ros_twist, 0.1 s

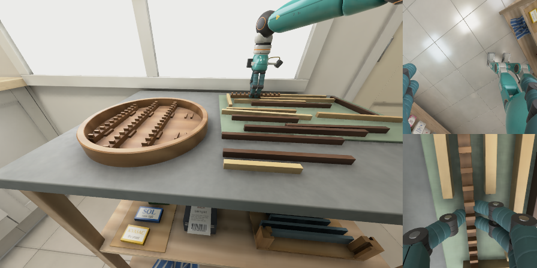R 418 -641 31, 0 0 -100, -63 78 0, 7, tips 0 -12 145, 12 12 147, -12 12 146. L 321 403 312, 0 -1 -100, 0 -100 1, 126, tips 0 75 145, 12 -74 147, -12 -74 147. Base. Head -46 33. Camera 170 -64 196, 59 -61 -54, -72 -70 0

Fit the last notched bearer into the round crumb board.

right_twist: {linear: {x: 0.001, y: 0.029, z: 0.119}, angular: {x: 0.00, y: 0.00, z: 0.22}}
right_gripper: {position: 0.000}
right_thumb: {thumb_x: 0.000, thumb_y: 0.000, thumb_z: 0.000}
right_index: {index_x: 0.000, index_y: 0.000, index_z: 0.000}
right_middle: {middle_x: 0.000, middle_y: 0.000, middle_z: 0.000}
left_twist: {linear: {x: 0.000, y: 0.000, z: 0.000}, angular: {x: 0.00, y: 0.00, z: 0.00}}
left_gripper: {position: 0.126}
left_thumb: {thumb_x: 0.000, thumb_y: 0.000, thumb_z: 0.000}
left_index: {index_x: 0.000, index_y: 0.000, index_z: 0.000}
left_middle: {middle_x: 0.000, middle_y: 0.000, middle_z: 0.000}
cmd_vel: {linear: {x: 0.000, y: 0.000}, angular: {z: 0.00}}
head: {pan: 0.00, tilt: 0.00}
